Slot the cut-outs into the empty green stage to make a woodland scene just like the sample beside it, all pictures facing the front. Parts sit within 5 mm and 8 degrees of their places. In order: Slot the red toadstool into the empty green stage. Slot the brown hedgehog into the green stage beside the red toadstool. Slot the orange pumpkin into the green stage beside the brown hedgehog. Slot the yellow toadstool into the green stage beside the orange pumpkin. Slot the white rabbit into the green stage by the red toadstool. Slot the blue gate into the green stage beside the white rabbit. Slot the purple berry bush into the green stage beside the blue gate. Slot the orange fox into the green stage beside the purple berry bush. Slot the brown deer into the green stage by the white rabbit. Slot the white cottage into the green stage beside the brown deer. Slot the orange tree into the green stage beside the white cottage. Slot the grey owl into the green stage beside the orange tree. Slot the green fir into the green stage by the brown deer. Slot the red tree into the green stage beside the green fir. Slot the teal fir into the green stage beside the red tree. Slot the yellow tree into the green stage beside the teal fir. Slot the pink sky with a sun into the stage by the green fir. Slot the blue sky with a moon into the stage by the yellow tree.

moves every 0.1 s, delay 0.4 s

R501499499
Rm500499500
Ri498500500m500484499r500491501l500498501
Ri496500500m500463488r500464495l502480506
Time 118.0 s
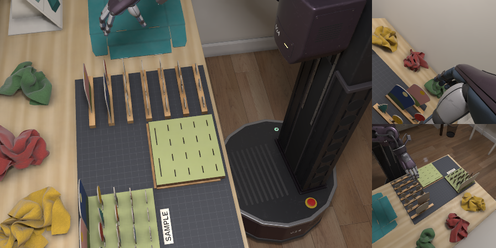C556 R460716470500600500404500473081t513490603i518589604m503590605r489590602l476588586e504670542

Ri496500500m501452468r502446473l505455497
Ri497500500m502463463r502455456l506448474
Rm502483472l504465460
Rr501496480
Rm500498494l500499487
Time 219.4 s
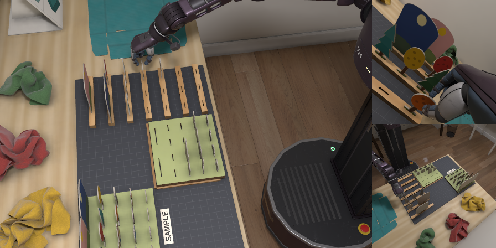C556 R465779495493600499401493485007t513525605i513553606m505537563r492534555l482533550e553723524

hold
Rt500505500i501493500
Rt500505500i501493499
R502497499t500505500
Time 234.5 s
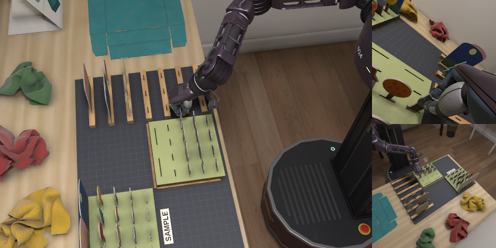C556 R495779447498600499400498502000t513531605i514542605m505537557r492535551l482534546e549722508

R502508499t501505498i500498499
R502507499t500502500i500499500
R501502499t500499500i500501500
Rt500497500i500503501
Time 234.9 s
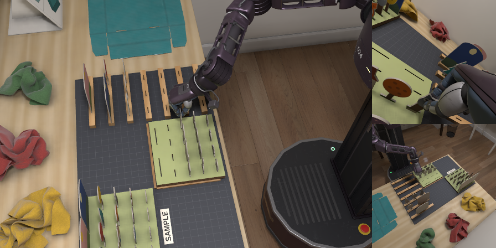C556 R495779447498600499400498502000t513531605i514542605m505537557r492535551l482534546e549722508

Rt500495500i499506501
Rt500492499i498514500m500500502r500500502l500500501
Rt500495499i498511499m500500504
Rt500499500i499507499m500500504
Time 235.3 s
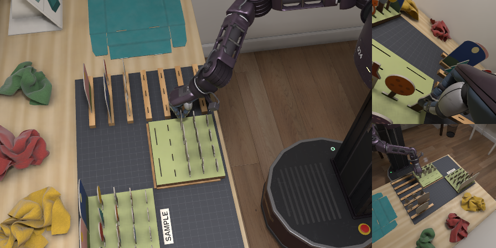C556 R495781447498600499400498502000t512530605i514542605m505537557r492535551l482534546e549723507

Rt500502500i500502500m500500502r500500502l500500501
Rm500500502l500500501
Ri500499500l500500501
Rr500499501l500500501
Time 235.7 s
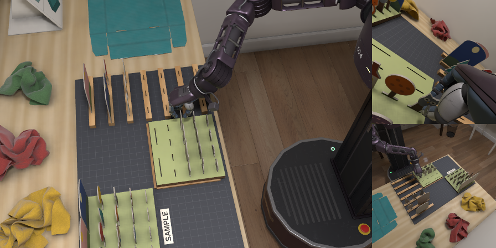C556 R495781447498600499400498502009t512523604i513552605m505537560r492535553l482534547e549723507

R501497499
R501488499l501500501
R501478500
R501472504500498500500e498482508
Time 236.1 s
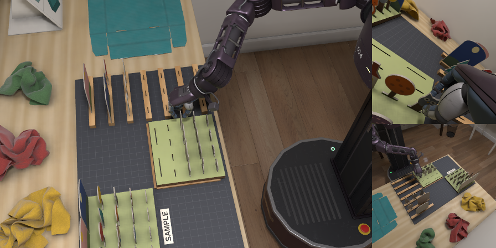C556 R495781447498600499400498502007t512525604i513553606m506537562r492535554l481534548e549723507

R500471510500497501500
R498475525500495502500l500499501
R496481539500495502500
R495486551501495501500
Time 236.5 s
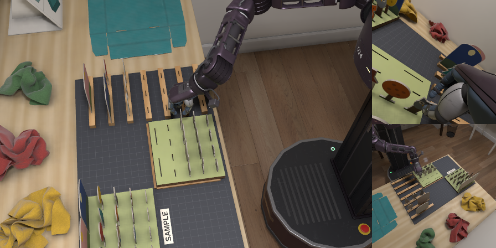C556 R495776447498600499400498501007t512525604i513553605m506537562r492534555l482534549e549721508

R494487556501495501500e516491549
R494487558501495502500e519490549
R494488558500495502500e522491547
R494489558500495502500e523492543
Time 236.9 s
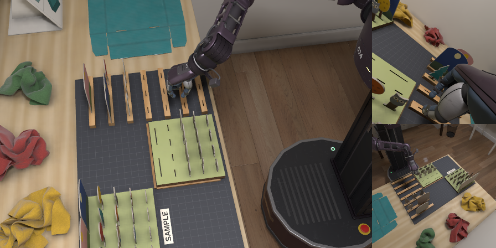C556 R494768458496600499400496495007t512525604i513553605m506537562r492534555l482533550e550716518

R494488557500495501500
R495491554501497501500
R495493548
R497502534
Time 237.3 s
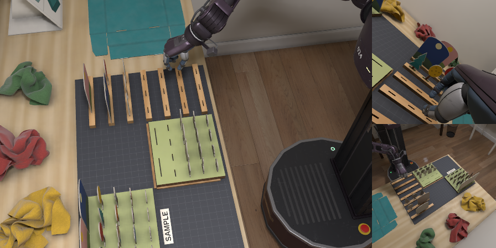C556 R491763481494600499401494488007t512525604i513553605m506537562r492534555l482533550e556712536

R498509522
R499509509
R500504503
hold
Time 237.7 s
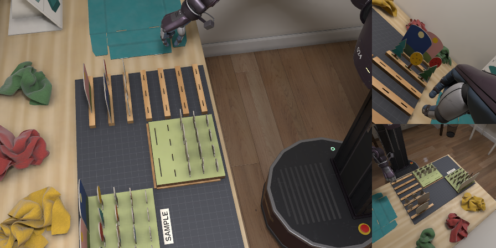C556 R488760501492600499401492485007t512525604i513553605m506537562r492534555l482533550e565711549

hold
hold
hold
B504500500
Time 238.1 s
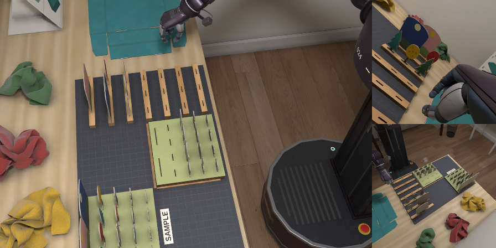C556 R488763505492600499401492485007t512525604i513553605m506537562r492534555l482533550e567712551

B514502500
B529505500
B542507500
B551508500
B555509499
B555509499
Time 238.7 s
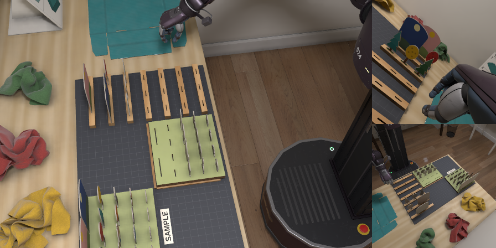C556 R487762505492600499401492485007t512525604i513553605m506537562r492534555l482533550e564712550

B547508499
B537506500
B523504500
hold
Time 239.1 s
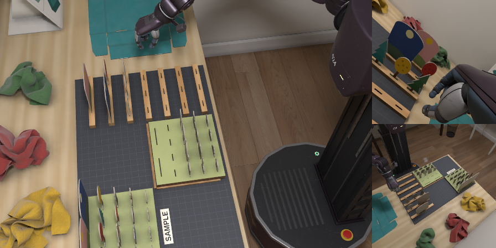C556 R466763498492600499401492485007t512525604i513553605m506537562r492534555l482533550e545712544

hold
hold
hold
hold
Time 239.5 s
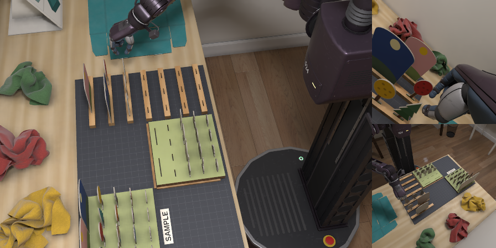C556 R450763493493600499401493485007t512525604i513553605m506537562r492534555l482533550e530712539

hold
hold
hold
R501507499
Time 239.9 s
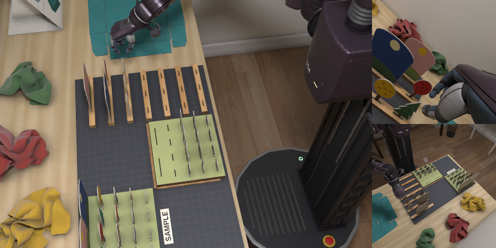C556 R451763493492600499401492485007t512525604i513553605m506537562r492534555l482533550e530712539

R501516499
R501524499500500499500
R501524499
R501521499
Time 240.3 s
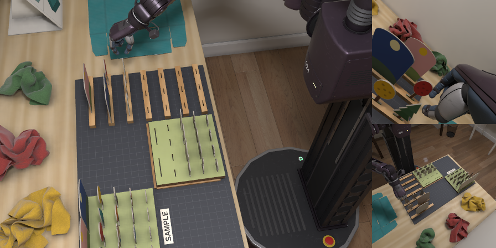C556 R451763493492600499401492485007t512525604i513553605m506537562r492534555l482533550e530712539

R501516499
R501509499
hold
hold
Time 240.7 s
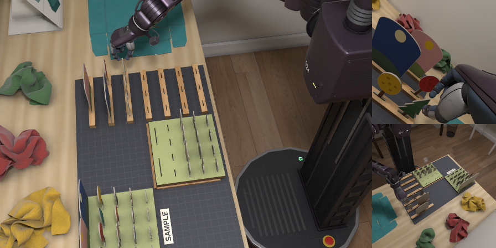C556 R451771493493600499401493485007t512525604i513553605m506537562r492534555l482533550e529715538

Rt500505500i500495500
hold
Rt500505500i501494500
Rt500505500i501494500
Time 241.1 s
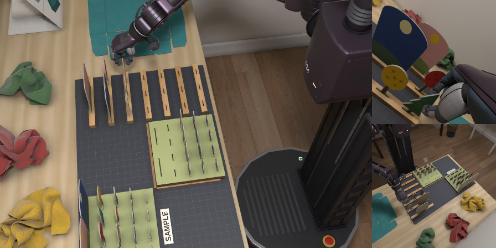C556 R451775493493600499401493485007t512525604i513553605m506537562r492534555l482533550e529717537

Rt500505500i501494500
Rt500505500
R501498499t500502500
R501489499t501505498i501494498m500500499r500500499l500500499
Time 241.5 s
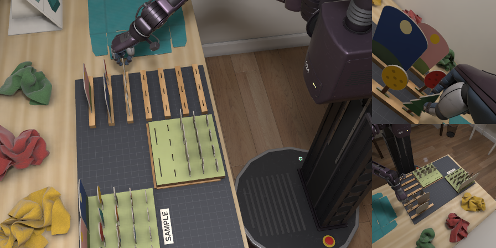C556 R451775493493600499401493485000t512530605i513548606m506537562r492534555l482533550e529717537

R501477499m500500497r500500498l500500498
R501461499t501508497i501494498
R501451499500501500500m500500497r500500498l501501498e503478505
R502445498e503475503
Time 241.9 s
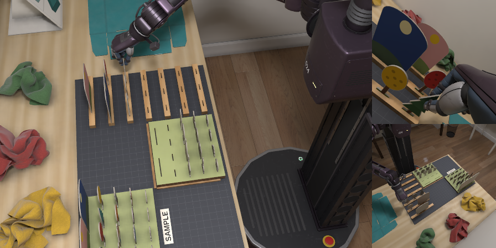C556 R451775493493600499401493485000t512532605i514544606m506537562r492534555l482533550e529717537

R503444496500502500500e500476500
R507452488t501508498m500500499r500501498l500500499e498481497
R511462477500502500500e496484494
R517476463e493488490
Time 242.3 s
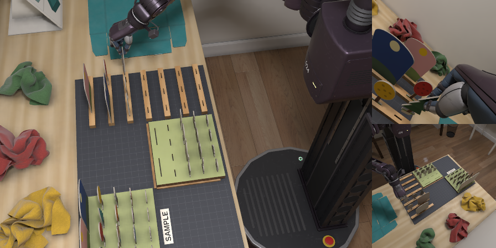C556 R451760493493600499401493486000t512531605i515542605m506537559r492534553l482533547e530712538

R522488454e489491485
R525500447500501500500
R526508445500502500500
R526514445500502500500e482491470
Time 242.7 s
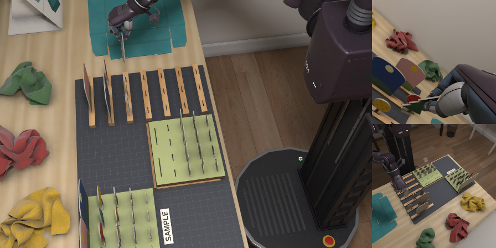C556 R453743487493600499401493488000t512531605i515542605m506537558r492534551l482534546e529704538

R526516445500502500500e483483467
R526516445e484474461
R526516446500502500500e485474455
R526516446e487474449
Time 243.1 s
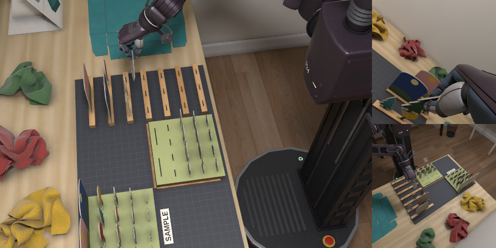C556 R463743467493600499401493490000t512531605i515542605m506537558r492535551l482534546e524702531

R525516447500502500500e489480445
R526516447e492485442
R526517446500502499500e495488439
R525516446e498496440
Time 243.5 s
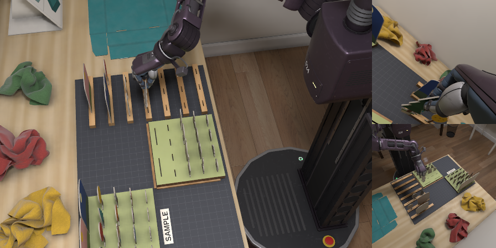C556 R472750447493600500401493493000t512532605i515542605m506537558r492535551l482534546e518694515

R525517447500502500500e499507442
R524519450e501513448
R521520457e504512453
R514521472e504510467
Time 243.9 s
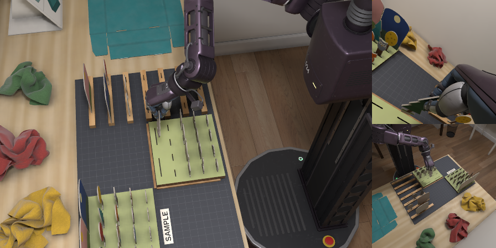C556 R482756426493600500400493495000t512532605i515542605m506537558r492535551l482534546e514687493

R508520486
R503513495
R502506499
hold
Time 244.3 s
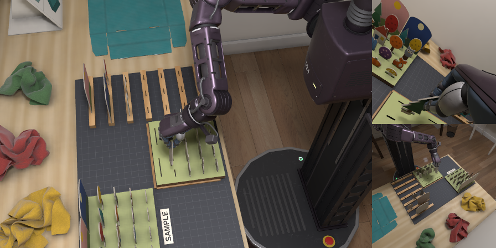C556 R490764409493600500400493496000t512532605i515542605m506537558r492535551l482534546e515691472

hold
hold
hold
hold
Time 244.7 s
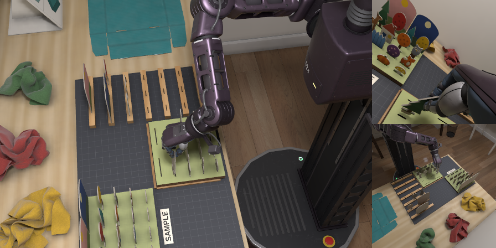C556 R491769406493600500400493496000t512532605i515542605m506537558r492535551l482534546e515694467

hold
hold
R501502500500504497500e498508501
R500505501500508494500
R500505501500507494500
R500502500
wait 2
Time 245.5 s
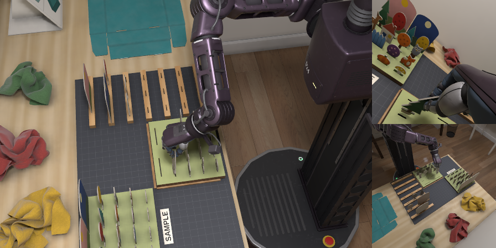C556 R491769406494600500400494498000t512532605i515542605m506537558r492535551l482534546e515695468

R501500500501500501500
R501501499e499506500
R501502499e499506500
R501502500e499505501
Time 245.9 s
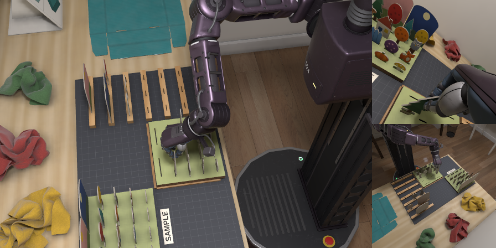C556 R491770407500600500400500504000t512532605i515542605m506537558r492535551l482534546e515697468

R501503500e499505501
R501504500e499505501
R501504499e500502499
R501503500e500502498
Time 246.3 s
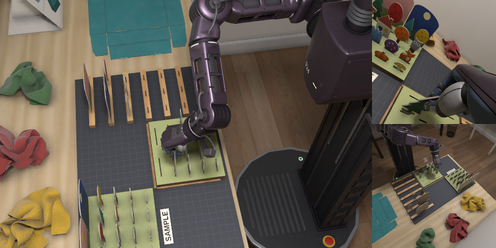C556 R491771407499600501400499504000t512532605i515542605m506537558r492535551l482534546e514698467

hold
hold
hold
R501504499
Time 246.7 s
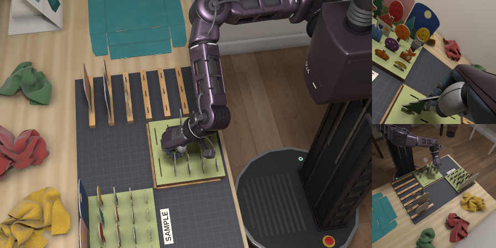C556 R491772407499600501400499504000t512532605i515542605m506537558r492535551l482534546e514700468

R501507499t502506498i500497499
R501506499t501502500i500499500
Rt500499500i500501500
R501500500t500497500i500503501
Rt500495500i500504501
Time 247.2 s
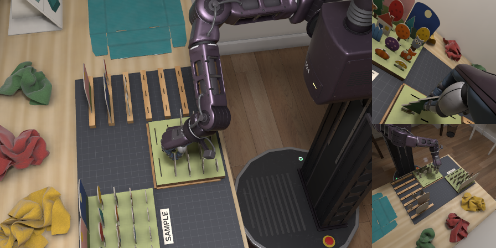C556 R491773407499600501400499504000t512532605i515542605m506537558r492535551l482534546e514700467

Rt500491499i498511500m500500502r500500502l500500501
Rt500496499i498508499m500500503r500499502
Ri499506499m500500504r500499504
Rm500500502r500499502l500500501
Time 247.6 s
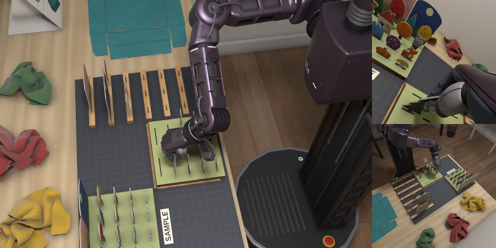C556 R491774407499600501400499504000t512530605i514544606m506537558r492535551l482534546e514702467

Rt500501500m500500501r500500502l500500501
Rm500500501l500500501
Rl500500501
R501497500l500500501
